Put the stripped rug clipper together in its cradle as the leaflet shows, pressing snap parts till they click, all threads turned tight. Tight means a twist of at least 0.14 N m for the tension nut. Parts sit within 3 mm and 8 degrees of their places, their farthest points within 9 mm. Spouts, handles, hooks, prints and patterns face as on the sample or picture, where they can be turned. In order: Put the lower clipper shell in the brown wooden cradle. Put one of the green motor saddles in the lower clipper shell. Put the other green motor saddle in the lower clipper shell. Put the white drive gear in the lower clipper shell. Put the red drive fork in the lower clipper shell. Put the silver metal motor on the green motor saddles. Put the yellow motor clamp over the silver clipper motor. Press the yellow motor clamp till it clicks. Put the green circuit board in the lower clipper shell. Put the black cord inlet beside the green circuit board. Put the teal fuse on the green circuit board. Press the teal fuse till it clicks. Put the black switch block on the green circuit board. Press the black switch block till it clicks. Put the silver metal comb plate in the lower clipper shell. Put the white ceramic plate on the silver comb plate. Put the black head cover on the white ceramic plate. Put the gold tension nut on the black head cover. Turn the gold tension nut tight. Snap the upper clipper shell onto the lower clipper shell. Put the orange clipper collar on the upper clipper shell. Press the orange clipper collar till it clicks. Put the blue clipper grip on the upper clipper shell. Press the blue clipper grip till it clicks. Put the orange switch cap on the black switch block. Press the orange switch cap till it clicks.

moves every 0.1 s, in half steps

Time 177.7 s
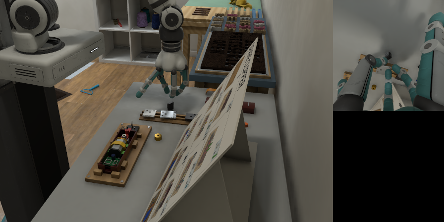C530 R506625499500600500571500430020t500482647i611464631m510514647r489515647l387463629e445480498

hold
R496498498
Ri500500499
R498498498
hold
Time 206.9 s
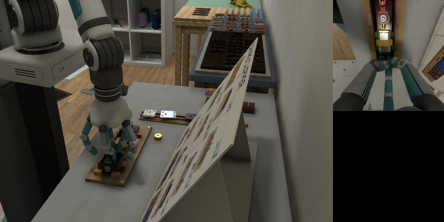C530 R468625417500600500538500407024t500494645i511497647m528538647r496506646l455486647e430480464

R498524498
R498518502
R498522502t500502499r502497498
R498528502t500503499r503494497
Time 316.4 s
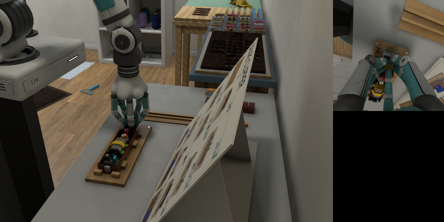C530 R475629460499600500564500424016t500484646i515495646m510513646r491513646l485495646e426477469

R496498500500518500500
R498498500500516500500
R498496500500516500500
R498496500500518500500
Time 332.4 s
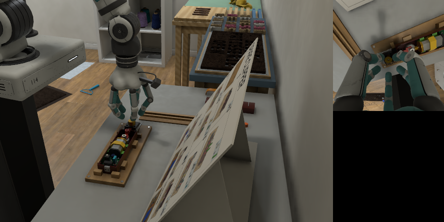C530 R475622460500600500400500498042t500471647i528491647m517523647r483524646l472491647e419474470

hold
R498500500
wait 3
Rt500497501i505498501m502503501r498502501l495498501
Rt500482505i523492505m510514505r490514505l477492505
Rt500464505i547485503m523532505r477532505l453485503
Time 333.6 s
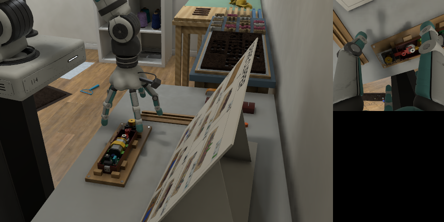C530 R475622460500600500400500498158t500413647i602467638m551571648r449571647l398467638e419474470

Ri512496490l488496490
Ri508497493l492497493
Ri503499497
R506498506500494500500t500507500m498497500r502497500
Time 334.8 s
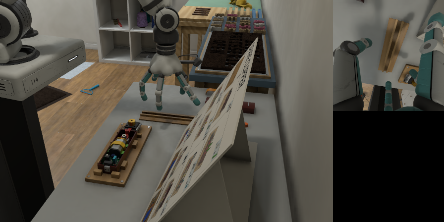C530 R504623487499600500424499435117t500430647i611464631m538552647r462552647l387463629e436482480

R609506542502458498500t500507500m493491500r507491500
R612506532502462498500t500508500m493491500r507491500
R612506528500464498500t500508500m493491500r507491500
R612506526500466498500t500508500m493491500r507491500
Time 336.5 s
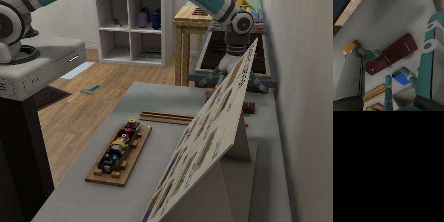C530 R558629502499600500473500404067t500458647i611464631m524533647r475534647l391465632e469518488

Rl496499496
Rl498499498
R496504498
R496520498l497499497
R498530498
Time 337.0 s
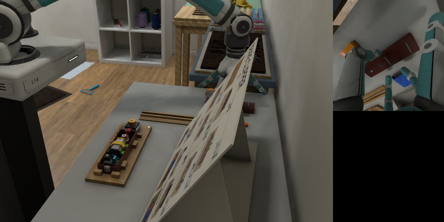C530 R557632502499600500473500404067t500458647i611463630m524533647r475534647l390464632e469519488

R498530500
R496526500l496499496
R496522500
R498514498
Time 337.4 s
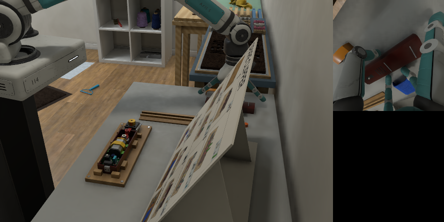C530 R557638502499600500473500404067t500458647i611463630m524533647r475534647l390464631e471522488

hold
hold
R498498500
hold
Rt500504500i501500499m498497500r502497500l498499498
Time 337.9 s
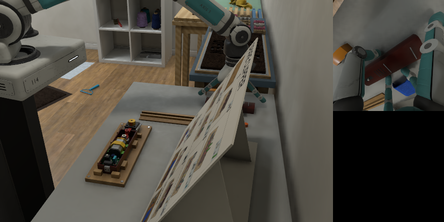C530 R557638502499600500473500404067t500458647i611463630m524533647r475534647l389464631e471523488

Rt500505500m497496500r503495500
Rt500505500m497496500r503495500
Rt500505500m497496500r503495500
Rt500505500m497496500r504496500
Rt500502499m499499499r502498499
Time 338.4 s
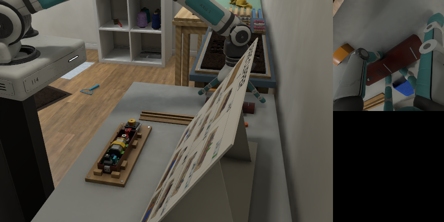C530 R557638502499600500473500404056t500464647i610464632m521529647r479529648l389464631e471523488

Rt500506497i501500499m497496498r504495497l500500499
Rt500511496i497501502m495493497r505492496l503501503
R494488498t500512496i494502505m495492497r505491497l506502505
R488470495500496498500i494502505l506502505
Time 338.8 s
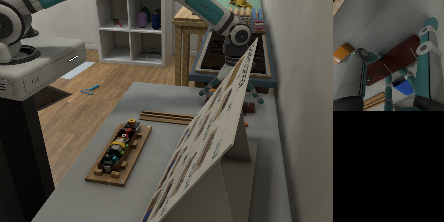C530 R557637501500600500473500404054t500465646i604466637m520528646r480528646l394466635e471522488

R467458486500488498500i496501503r505491497l506502504
R434462471500476500500l505502504
R407470459500468500500i498501501m496492497l504501503
R393474454500464500500l505502503
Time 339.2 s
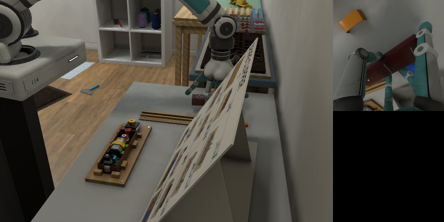C530 R542630495501600500492500400054t500465646i598468641m520528646r480528647l399467639e463507485

R389474452500462502500l502500501
R391476452500462502500
R391476452500462502500t500511496i503499498l503501501
R389476452500462502500
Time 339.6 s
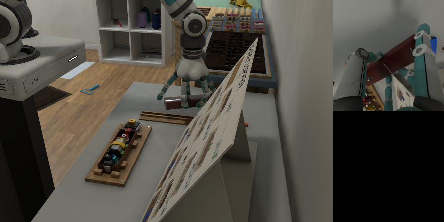C530 R519625485500600500521500402054t500465646i597469642m520528646r480528647l404468642e449491480

R391476450500460502500r504491497l504502502
R394478446500458502500l505502503
R398480438500456502500l506502503
R405484427500454500500
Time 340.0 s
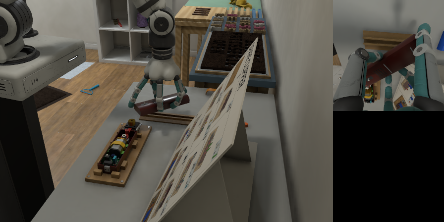C530 R496621472500600500551500414054t500465646i597469642m520528646r480528647l408470644e433480475

R416488416500450500500
R427492406500444502500
R435496401498442502500
R440498395498442502500
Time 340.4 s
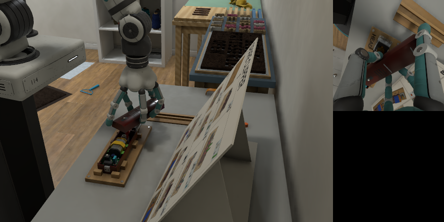C530 R481620452500600500581500441054t500465646i597469642m520528646r480528647l408470644e423476468

R444498396500444502500
R447498402500448500500
R458502421498456500500
R474510448498472500500r503490497
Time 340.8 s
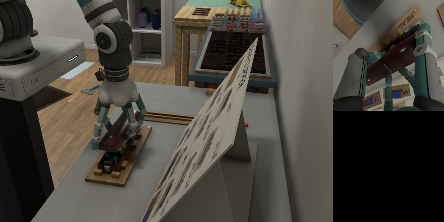C530 R471620434500600501596500473054t500465646i597469642m520528646r480528647l408470644e418475462

R486512473498486502500
R495506488498494502500
hold
hold
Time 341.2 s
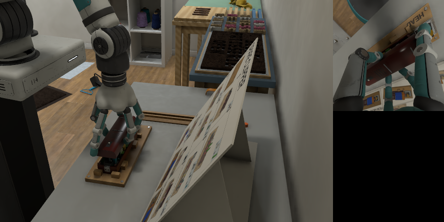C530 R470622431499600500597501477054t500465646i597469642m520528646r480528647l408470644e419476460

Rm497491498
R498500500
R496502500
R496504500500502498500
R496506500
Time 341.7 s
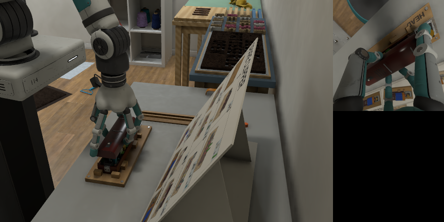C530 R470623431500600500597500477054t500465646i597469642m520528647r480528647l408470644e420476460

R498508500500500500500
R498508500
R498508498
R498510500
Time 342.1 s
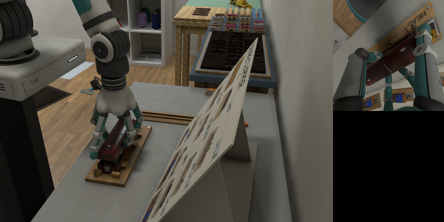C530 R470625431500600500597500477054t500465646i597469642m520528647r480528647l408470644e421477459

R498514500
R498516500
R498512500m496492497r502489497
R498506500
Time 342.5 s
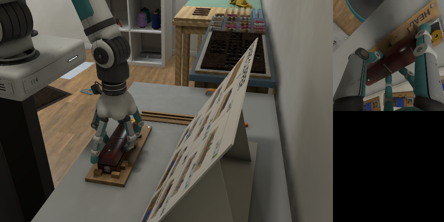C530 R470628431500600500597500477054t500465646i597469642m520528647r480528647l408470644e424478457

R498502500
hold
hold
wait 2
R498504500t500514495i503499498m495489496r504487495l502500501
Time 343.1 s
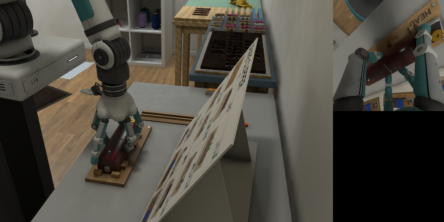C530 R470628431500600500597500477054t500465646i597468642m520528647r480528647l408470644e424478457

R498510500t500523490i504499497m490483492r509481491l501500500
R498512500t500528486i503499498m487479489r511477488
R496516500t500529485m487479489l502501501
R496520500t500530484i501499499m488479489r511476488l503501502
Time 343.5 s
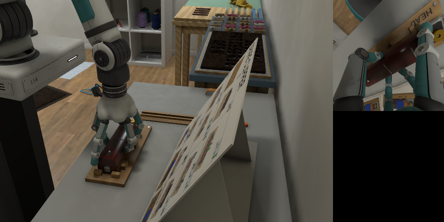C530 R470629431500600500597500477051t500466646i600468640m519527645r481527645l407470643e425479456

R496524500m486479489r515479489
R498530500
R496532500t500529485i499501501
R498530500t500528486i498501502m487479489r513478489l504502502
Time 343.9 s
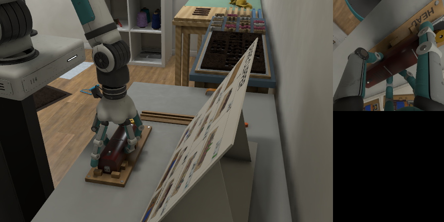C530 R470630431500600499597500477050t500467645i600468640m517528645r484528645l407469643e426479456

hold
Ri501500500
hold
hold
R498528500
R498530500
hold
R498530500
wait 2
R498522500
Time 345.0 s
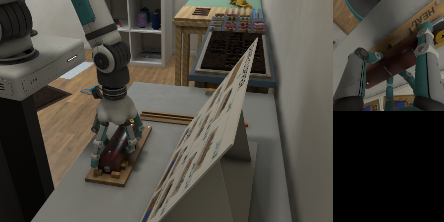C530 R470631431500600499597500477049t500467645i600468640m516528644r484528644l407469643e427480456

R498512500
R498506500
R498500500
hold
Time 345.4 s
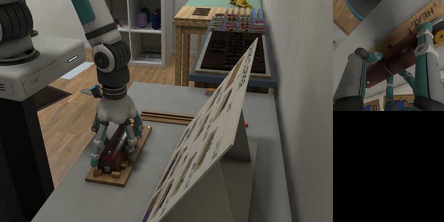C530 R470630431500600500597500477050t500467645i599468641m516528645r484528645l407470643e426479456

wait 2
Rt500522491i501499499m491483493r509483493l503501501
Rt500508497i501500500m497494498r503494498l501500501
Rt500499500m500500501r500500501l499500500
Rm500501500r500501500l500501500
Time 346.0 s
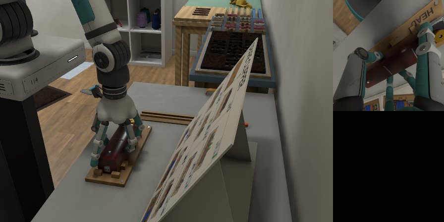C530 R470630431500600500597500477053t500465645i599468641m517529646r484530646l406469643e426479456

R498502500l501501500
Rt500500499i499500501m501500499r499500499
hold
Ri499500501l501500501
R498496500
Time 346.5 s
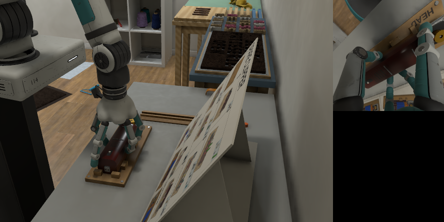C530 R470631431500600500597500477055t500464645i599468641m517530645r483531645l406469642e426479456

R498476500
R498454500
R498446500t500500501i501500500
R498452500t500499501i507498495m502501501r497501501l491497495
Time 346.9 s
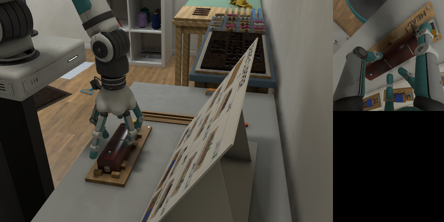C530 R470623431500600500597500477054t500464645i598468641m518530645r483530645l408469643e420476460

R498470500t500498501m504501501r496501501l487496492
Rt500498501i508497494r496501501l487496491
Ri505498495m503501501r497501501l490497492
Ri504498496m502501501l492498493
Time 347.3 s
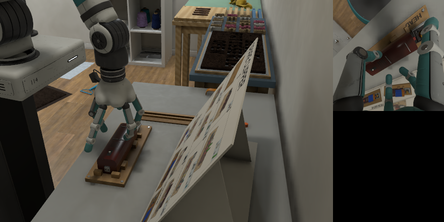C530 R470619431500600500597500477059t500462646i606466635m521531646r479531646l394465635e417475461

Rt500487501m505506501r506491501l506502503
Rt500465501r505492502l519506512
Rt500469500r511484493l519506512
Rt500470497r511484492l520507510
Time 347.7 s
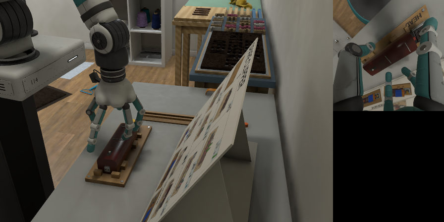C530 R470619431500600500597500477076t500434648i605466636m526536647r484522647l406469642e417475461

Rt500479497r511484491l521507508
Rt500484497r510486489l521507507
Rt500488498r510486488l521507505
Rt500489497r509487487l519506503
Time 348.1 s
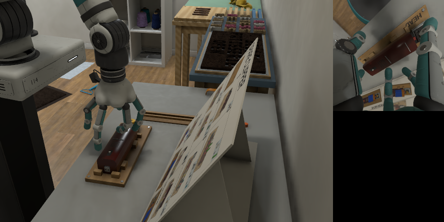C530 R470619431500600500597500477076t500411644i605466636m526536647r498504633l430477651e417475461

Rt500490497r508488486l514505501
Rt500490497r508489485l511504500
Rt500491496r507490484l508503499
Rt500491496r506492484l507502498
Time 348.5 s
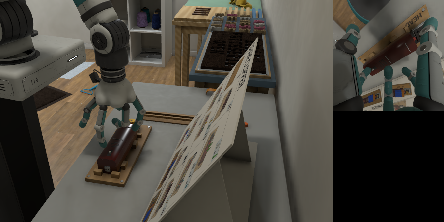C530 R470619431500600500597500477090t500398640i605466636m526536647r507490616l446483651e417475461

Rt500493496r506493483l506502498
R500500502500498500500t500496498r504495486l506502498
R513500517500488500500r502498488l506502497
R531502536500474500500r500499492l506502497
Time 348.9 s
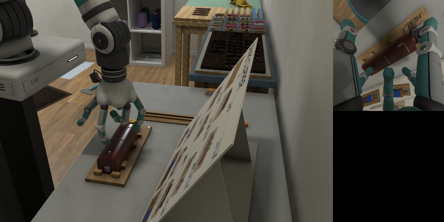C530 R471619433500600500598500480101t500391637i605466636m526536647r513483598l453485649e418475461

R552504562500458500500
R568504583500442500500
R577506596502434500500r500500499
R581506600502432498500
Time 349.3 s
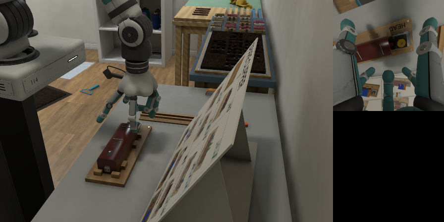C530 R485621449499600499598501520101t500391637i605466636m526536647r512483594l457486647e425477466

R581508600502432498500
R581506600502430498500
R581506600502430498500
R581506600502432498500
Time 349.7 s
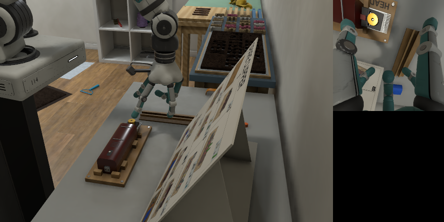C530 R503622471499600500575501566101t500391637i605466636m526536647r512483594l457486647e437482474

R581506600502432500500
R581506598502430500500
R581506598502430498500
R581506600502432498500
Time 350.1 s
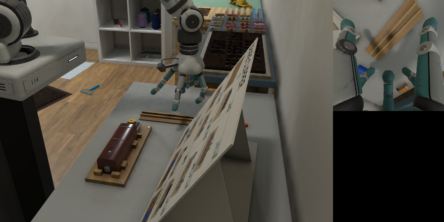C530 R521624493499600500532501595101t500391637i605466636m526536647r512483594l457486647e448491484

R579506600500432498500
R579506598500432498500
R575504594502436498500
R568506583502442498500
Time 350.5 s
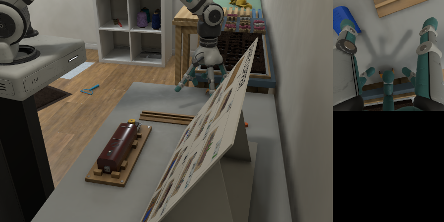C530 R538626515499600499483501598101t500391637i605466636m526536647r512483594l457486647e458504494

R548510560502458498500
R528514534502476498500
R511508513502490498500
hold
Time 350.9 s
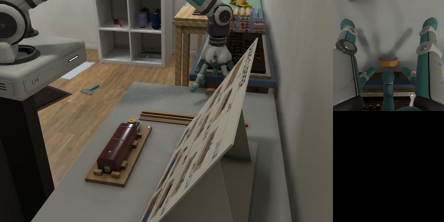C530 R546629524500600500461500592101t500391637i605466636m526536647r512483594l457486647e463512498

R498496498500500498500
hold
R498500500500500500500t500497498i503499498
R498512500
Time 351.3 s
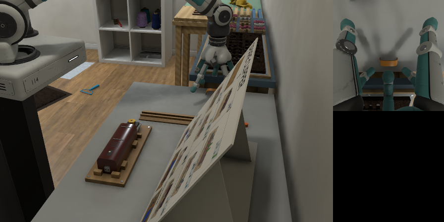C530 R546629524500600500461500592101t500391636i605465636m526536647r512483594l457486647e463512498

R498526500
R496532498i502500498
R496530498i502500498
R496524498i501500499
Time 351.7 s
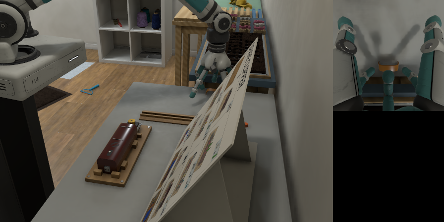C530 R546635524500600500461500592102t500388635i608465634m526536647r512483594l457486647e465515499

R498518500i498501502
R498508500i497501502
Ri498501502
hold
Ri499500501
